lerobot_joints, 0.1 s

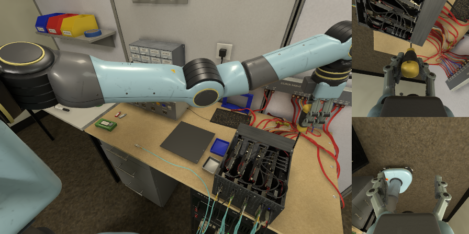R joints 29 0 83 0 -113 0, 507 -241 844, -6 0 -100, 0 -100 0, 104. L joints 69 41 36 14 -102 163, 555 659 1056, 9 7 -99, -29 96 4, 31. Torso joints 481. Camera 423 132 1419, -42 63 -65, 86 51 -6
{"right_j1.pos": 28.8, "right_j2.pos": 0.0, "right_j3.pos": 82.9, "right_j4.pos": -0.1, "right_j5.pos": -113.4, "right_j6.pos": 0.0, "right_grip.pos": 100, "left_j1.pos": 69.1, "left_j2.pos": 40.5, "left_j3.pos": 36.4, "left_j4.pos": 14.4, "left_j5.pos": -101.8, "left_j6.pos": 163.0, "left_grip.pos": 30, "t1.pos": 480.7}

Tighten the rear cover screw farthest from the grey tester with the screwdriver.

{"right_j1.pos": 28.8, "right_j2.pos": 0.0, "right_j3.pos": 83.0, "right_j4.pos": -0.1, "right_j5.pos": -113.4, "right_j6.pos": 0.0, "right_grip.pos": 100, "left_j1.pos": 68.1, "left_j2.pos": 40.7, "left_j3.pos": 36.9, "left_j4.pos": 15.1, "left_j5.pos": -101.5, "left_j6.pos": 163.1, "left_grip.pos": 0, "t1.pos": 480.7}
